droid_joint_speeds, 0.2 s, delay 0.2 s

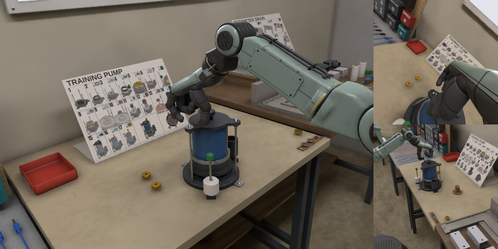R joints -10 -4 119 4 -76 -8, 531 115 190, 5 -1 -100, 95 31 4, 16, tips 22 31 129, 23 81 130, 8 52 89, -13 49 79. Torso joints 820. Base. Camera -97 508 516, 78 -48 -40, -54 -84 -6

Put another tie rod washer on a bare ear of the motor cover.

[0.51, -0.04, 0.24, 0.30, -0.22, -0.32, 0.85, 0.000, 0.000, 0.000, 0.000, 0.000, 0.000, 0.000, 0.000, 0.000, 0.000, 0.000, 0.000, 0.000, 0.000, 0.000, 0.00]
